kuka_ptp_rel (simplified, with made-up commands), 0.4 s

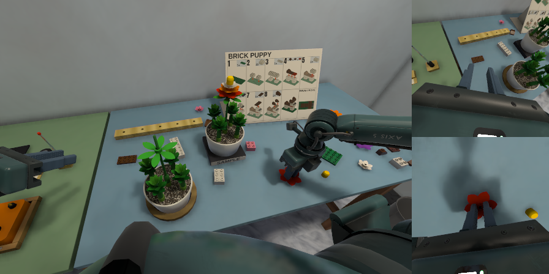R joints 99 89 -124 123 -104 70 -147, 310 -387 17, 0 0 -100, 7 -100 0, 15. L joints 116 78 -126 132 -113 29 -154, 449 203 181, 61 -51 -61, -64 -77 1, 30. Torso joints 346. Base. Head -19 45. Camera 106 -27 497, 67 -23 -71, -33 -94 0

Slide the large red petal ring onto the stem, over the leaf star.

R: PTP_REL {A1 1.33, A2 0.34, A3 2.08, A4 1.69, A5 1.51, A6 3.17, A7 0.99}
R: GRIP(0.4)
L: PTP_REL {A1 0.00, A2 0.06, A3 -0.02, A4 0.01, A5 0.04, A6 -0.02, A7 -0.08}
